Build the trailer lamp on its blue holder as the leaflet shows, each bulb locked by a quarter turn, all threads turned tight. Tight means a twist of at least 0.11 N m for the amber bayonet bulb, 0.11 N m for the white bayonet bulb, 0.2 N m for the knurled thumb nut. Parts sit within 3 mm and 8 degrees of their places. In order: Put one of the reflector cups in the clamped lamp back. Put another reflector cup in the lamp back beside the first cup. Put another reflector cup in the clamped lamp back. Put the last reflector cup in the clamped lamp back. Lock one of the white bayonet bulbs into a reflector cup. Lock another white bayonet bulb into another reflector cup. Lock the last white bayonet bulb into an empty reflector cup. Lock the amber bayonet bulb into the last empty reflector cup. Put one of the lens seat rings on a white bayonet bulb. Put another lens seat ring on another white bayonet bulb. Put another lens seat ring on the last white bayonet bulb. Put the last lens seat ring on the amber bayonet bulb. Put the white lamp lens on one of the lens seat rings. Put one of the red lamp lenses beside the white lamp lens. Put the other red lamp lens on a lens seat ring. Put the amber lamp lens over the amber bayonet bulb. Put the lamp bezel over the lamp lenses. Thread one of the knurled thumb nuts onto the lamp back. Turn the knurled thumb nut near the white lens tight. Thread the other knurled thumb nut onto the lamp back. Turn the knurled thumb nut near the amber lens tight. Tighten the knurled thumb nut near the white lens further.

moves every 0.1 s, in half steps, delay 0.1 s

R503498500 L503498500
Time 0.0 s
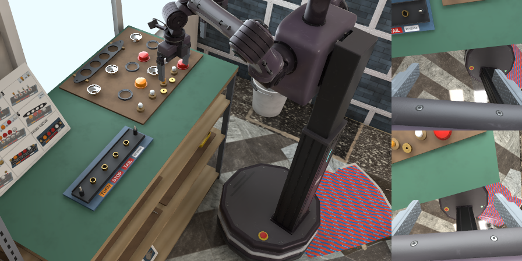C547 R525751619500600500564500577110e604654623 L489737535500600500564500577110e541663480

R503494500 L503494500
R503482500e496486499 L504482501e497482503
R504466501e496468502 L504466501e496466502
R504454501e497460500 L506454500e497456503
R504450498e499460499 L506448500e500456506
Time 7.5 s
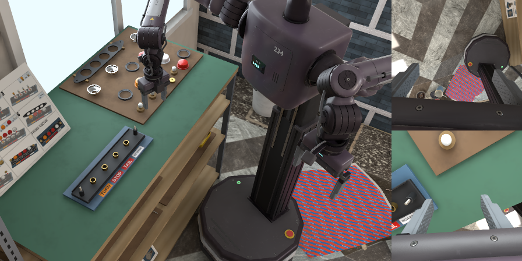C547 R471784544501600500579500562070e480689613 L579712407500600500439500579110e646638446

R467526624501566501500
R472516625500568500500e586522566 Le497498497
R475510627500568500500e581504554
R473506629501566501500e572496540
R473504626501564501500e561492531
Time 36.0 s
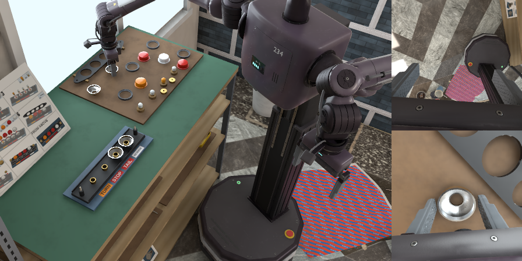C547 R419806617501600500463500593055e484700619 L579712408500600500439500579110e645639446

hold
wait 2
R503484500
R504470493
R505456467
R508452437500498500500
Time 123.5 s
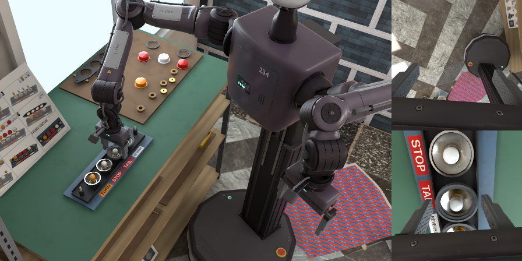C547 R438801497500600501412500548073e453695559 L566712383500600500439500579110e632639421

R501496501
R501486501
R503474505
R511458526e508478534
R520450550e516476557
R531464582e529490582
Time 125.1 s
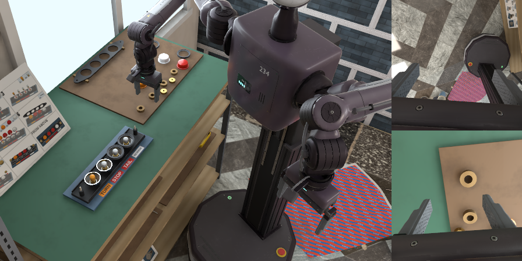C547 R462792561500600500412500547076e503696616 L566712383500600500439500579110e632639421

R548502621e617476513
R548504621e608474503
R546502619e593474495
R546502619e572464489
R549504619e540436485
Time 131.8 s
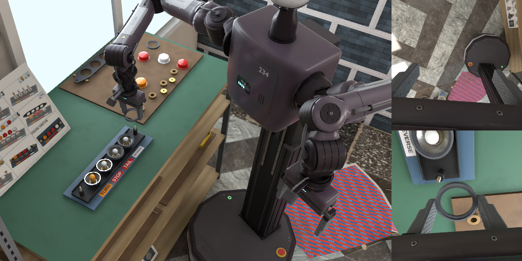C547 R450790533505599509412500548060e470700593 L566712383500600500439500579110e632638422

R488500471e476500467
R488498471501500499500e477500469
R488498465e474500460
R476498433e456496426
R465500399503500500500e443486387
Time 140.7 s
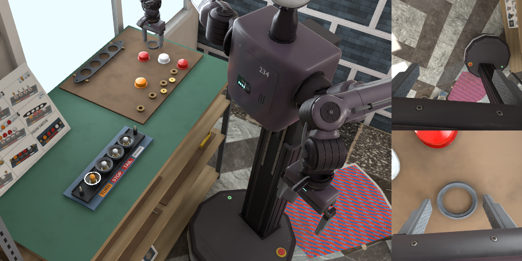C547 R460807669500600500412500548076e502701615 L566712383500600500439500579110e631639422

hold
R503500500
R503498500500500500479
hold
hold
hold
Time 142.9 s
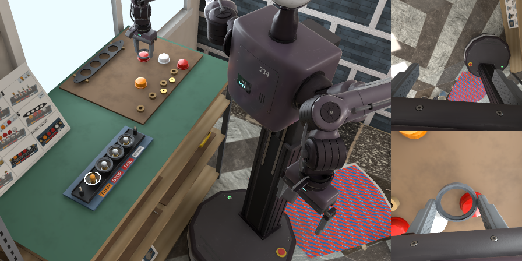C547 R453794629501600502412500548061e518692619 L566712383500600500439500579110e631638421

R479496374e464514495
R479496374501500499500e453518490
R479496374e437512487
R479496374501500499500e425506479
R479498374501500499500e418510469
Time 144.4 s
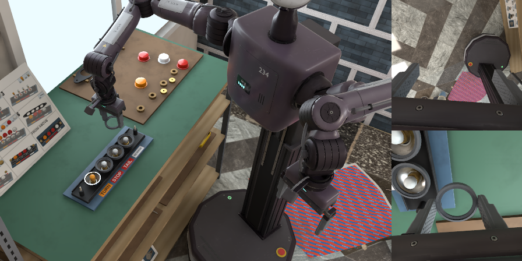C547 R433793526505599509412500547061e459696577 L566712383500600500439500579110e632639422

R477494375503500500500e468476362
R477494375e485492358
R477496375
R478498381500500500500
R480500391
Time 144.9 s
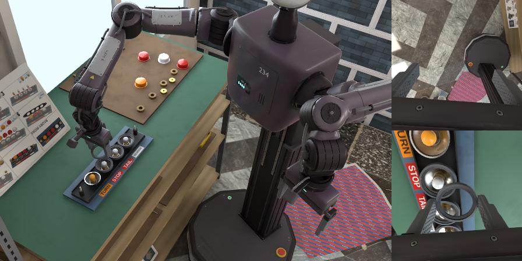C547 R426792487506599511412500548061e452692539 L566712383500600500439500579110e632638422

R487512419
R493524448
R496528478
R499526499500498500500
R499516507
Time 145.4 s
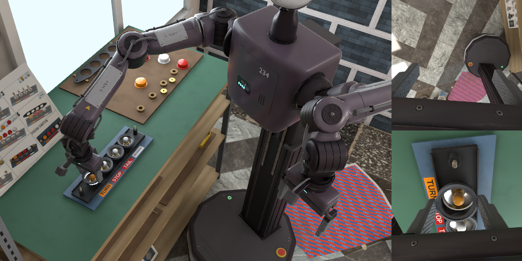C547 R423797466507599512412500548061e459699514 L566712383500600500439500579110e632639422

hold
hold
hold
hold
hold
R502498507
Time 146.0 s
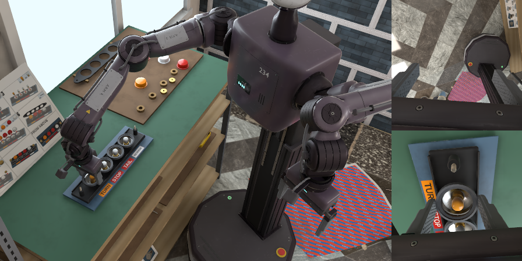C547 R422799466507599512412500547061e459701513 L566712383500600500439500579110e632639422

R503498508
hold
R502498504
hold
hold
R502502504
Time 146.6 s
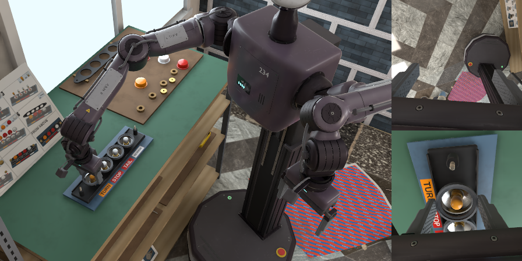C547 R422799467507599512412500547061e459701514 L566712383500600500439500579110e632639422

R502506504
R505504507499502501500
R506502511
R505502512495500503500
R503504508486498506500
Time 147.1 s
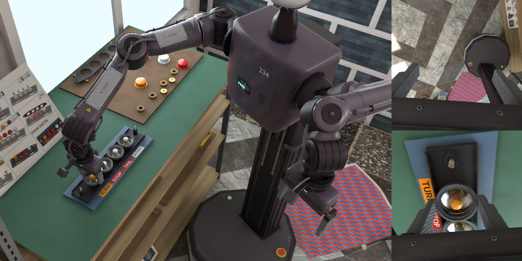C547 R423800468506599512412500548061e458701515 L566712383500600500439500579110e632639422

R502504504484500509500
R500504500486500506500
R500502500492500503500
hold
hold
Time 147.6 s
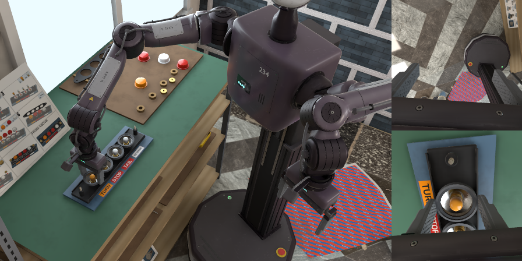C547 R423801468500600500412500548061e454700528 L566712383500600500439500579110e632639422

hold
hold
hold
R503500503500500500511
hold
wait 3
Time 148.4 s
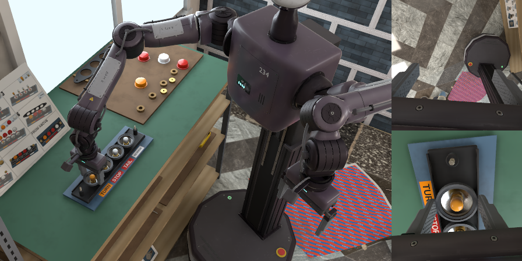C547 R423801468500600500412500548061e454700528 L566712383500600500439500579110e632639422

R500498503
hold
R500488503
R502478504
R508464521e496474523
R517454547
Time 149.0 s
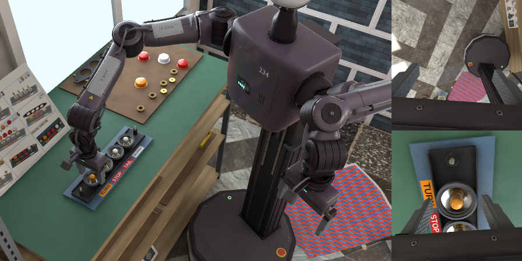C547 R423799468500600500412500548072e454699529 L566712383500600500439500579110e632639422

R523460579
R530476605499500499492
R536490618
R538496623500500500500
R537498624e529496615
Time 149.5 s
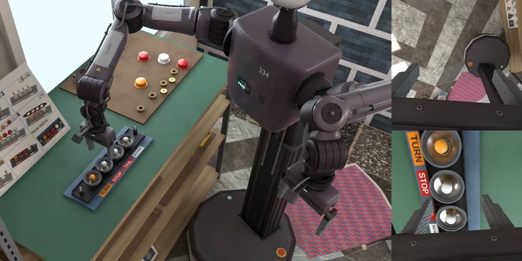C547 R428791487500600499412500548072e453693555 L566712383500600500439500579110e632639422

R538498623e539496607
R541498622
R539498624
R539500624
R539500624
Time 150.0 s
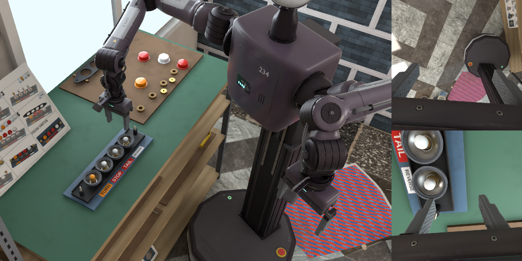C547 R439790521499600499412500548064e466694589 L566712383500600500439500579110e632638421

R538498623
R539498621
R541500620e607504563
R541498622e603482549
R539496624e597460536 Le496500499
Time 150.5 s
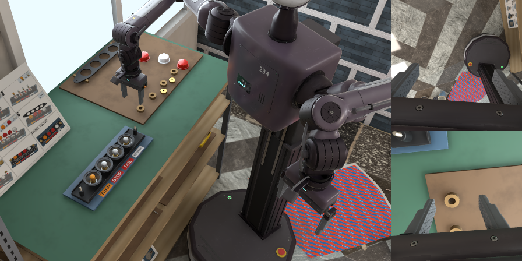C547 R449790556500600499412500547064e495698612 L566712383500600500439500579110e632638421

R536496621
R536498621
R538498623
R539498624
R539498621e562484499
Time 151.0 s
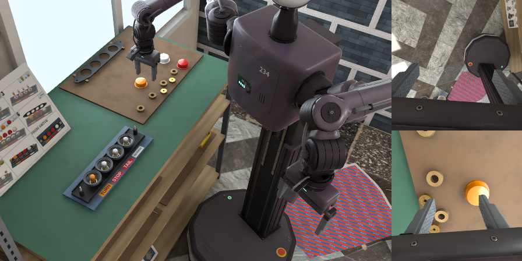C547 R459790590500600500412500548064e522689619 L566712383500600500439500579110e632638421

R539498621e551488497
R539498621e541486496
R538502617e522486496
R536510610e510494498
R528526589e499506501
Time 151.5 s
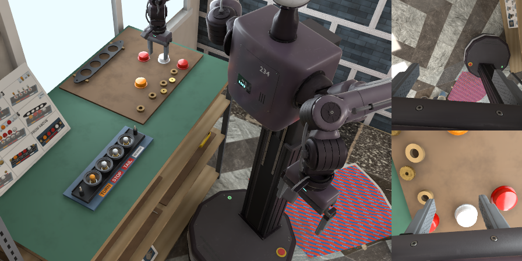C547 R470790627500600499412500548064e534684619 L566712383500600500439500579110e631638421

R521542564e489516503
R512542535e486520504
R505532512
R501518501
R503506497
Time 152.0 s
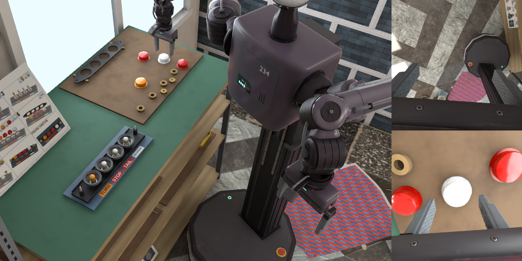C547 R475800643500600499412500548064e532688619 L566712384500600500439500579110e631638421

hold
hold
hold
hold
R501498499
R501498496
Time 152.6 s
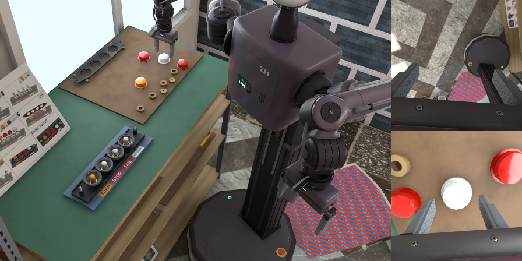C547 R475801643500600500412500548064e531689619 L566712383500600500439500579110e631638421

hold
R503498497
hold
hold
R500512500
R500524500
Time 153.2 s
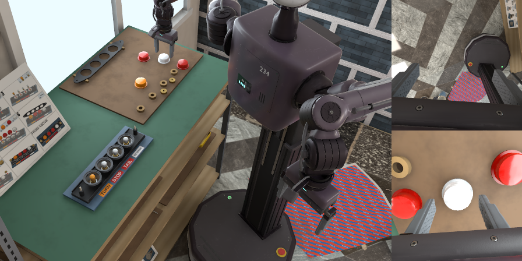C547 R475801642500600500412500548064e532689619 L566712383500600500439500579110e631638421

R501526499
R503524500
R500514500
hold
hold
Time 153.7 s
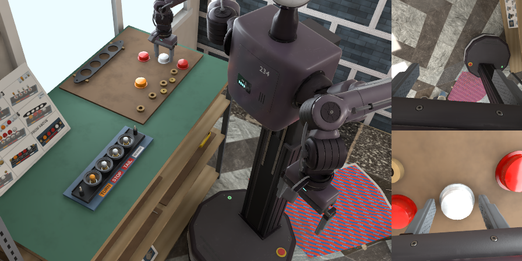C547 R475807642500600500412500548064e529692620 L566712383500600500439500579110e631638421

R503498500500500500476
hold
R503498500
hold
hold
hold
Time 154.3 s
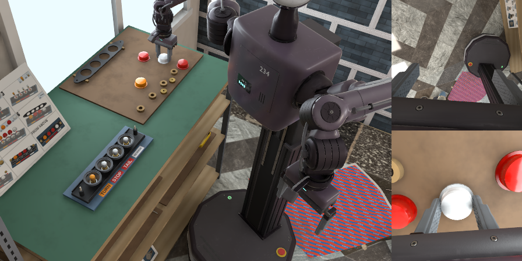C547 R475807642500600500412500548046e529692620 L566712383500600500439500579110e631638421

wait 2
R503484500
R503468494
R497454470
R488448441
R481460408503500500500e515490498
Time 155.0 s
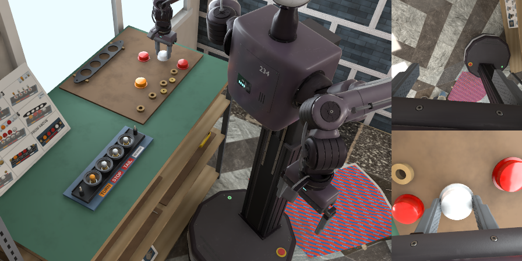C547 R474799638500600500412500548046e532688619 L566712384500600500439500579110e631638421

R475478381e500502500
R472486370503500497500e479510503
R473488368503500497500e458514502
R473490368503500497500e442516502
R473490368503500497500e428522500
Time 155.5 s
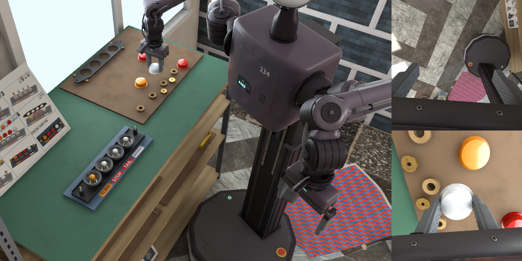C547 R467794608501600503412500548046e529688619 L566712383500600500439500579110e631638421

R472488370504500498500
R472488370504500498500e388504481
R474490367503500497500
R476490368504500496500
R474488370
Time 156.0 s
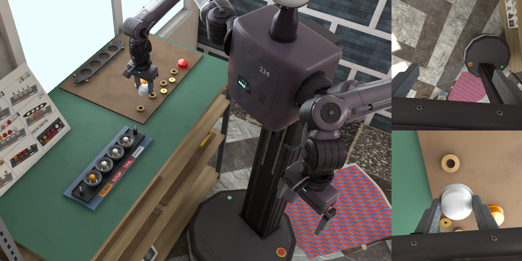C547 R458791567504600507412500547046e502692615 L566712383500600500439500579110e632638421

R474488370504500498500
R474488370504500498500
R473488368503500497500
R473490371503500497500e406504386
R476496380e421488381
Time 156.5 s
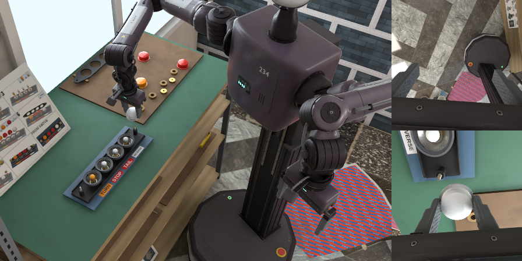C547 R451788534506599511412500548046e469698592 L566712383500600500439500579110e632638421

R481510405e443484398
R491528435e466486421 Le497500497
R495534469499500501500e483490453
R497528495
R500516503
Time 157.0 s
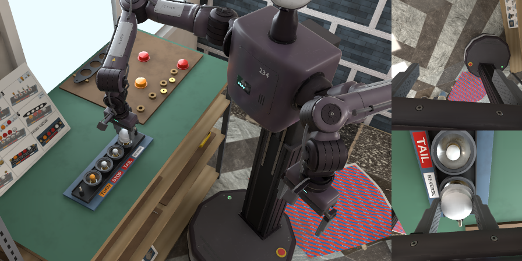C547 R446793511507599512412500548046e456695569 L566712383500600500439500579110e632639422

hold
R501500501
hold
hold
R501502501
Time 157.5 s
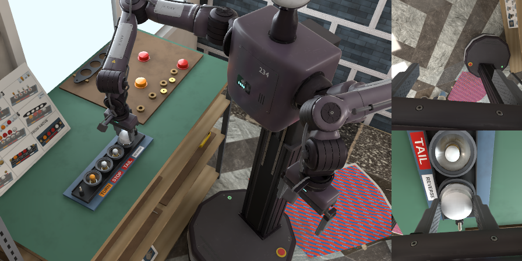C547 R446796511506599512412500548046e456695568 L566712383500600500439500579110e632639422

R501506501
R500506497
R498502493499500501500
R498502496490500505500
R501504501485500508500
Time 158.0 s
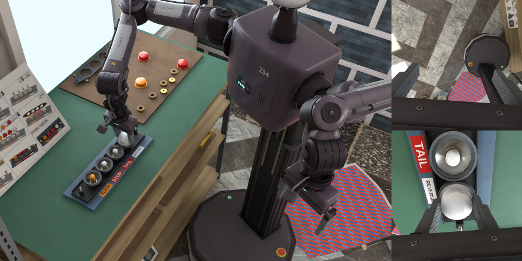C547 R446797510505599510412500547046e455696567 L566712383500600500439500579110e632639422

R505504507484500509500
R505504507486500506500
R503502505492500503500
hold
hold
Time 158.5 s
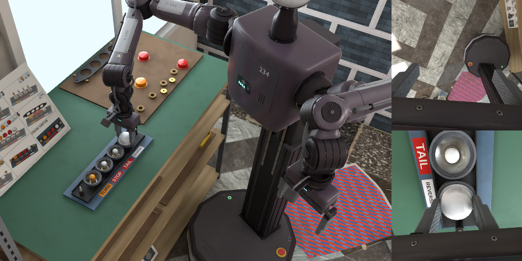C547 R446798511500600499412500548046e459697577 L566712383500600500439500579110e632639422

hold
R503500500500500500514
hold
hold
hold
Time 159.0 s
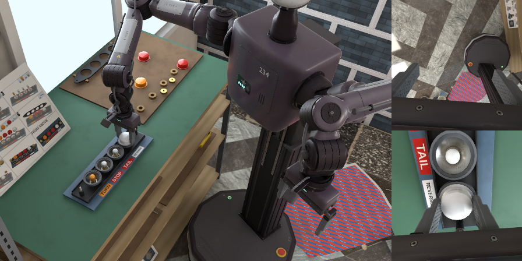C547 R446798511500600499412500548046e459697577 L566712383500600500439500579110e632639421

hold
hold
R501496501
R501484501
R500470503
R501450514
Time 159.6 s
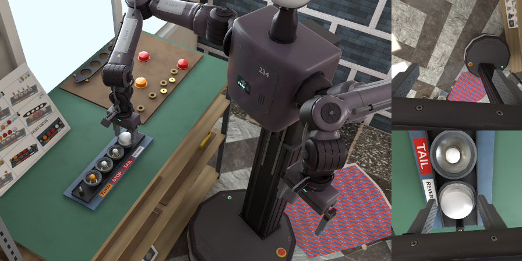C547 R446797511500600499412500548060e460696577 L566712383500600500439500579110e632639422

R505440534
R506462575
R508490614500500500504
R507506633
R506510637
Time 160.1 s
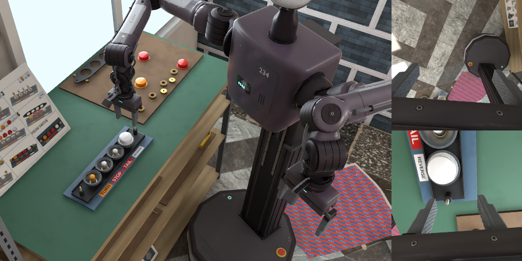C547 R447787523500600499412500548060e470695594 L566712383500600500439500579110e632639422

R508510636
R509510631
R509510631
R507508633e583486536
R509508634
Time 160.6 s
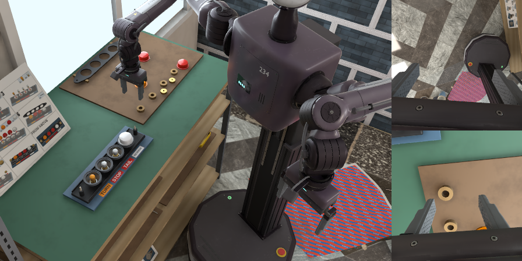C547 R448790564500600499412500548064e498697614 L566712383500600500439500579110e632639421

R506508634
R507508633501500501500
R507508633e541494508
R507508633
R507508633
